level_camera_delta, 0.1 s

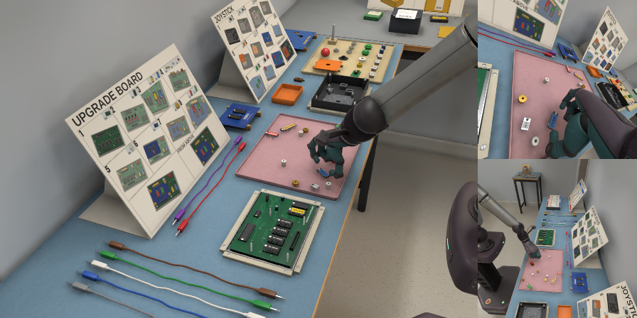R 192 674 909, 0 100 0, -48 0 88, 29, tips 16 17 107, 16 77 108, 6 44 75, -10 40 66, -21 39 59. Base. Camera 693, -2 57 82, 100 3 0

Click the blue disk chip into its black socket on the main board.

R500507500500500500501t500500500i500500500m500500499r500500500l500500500 B500500500
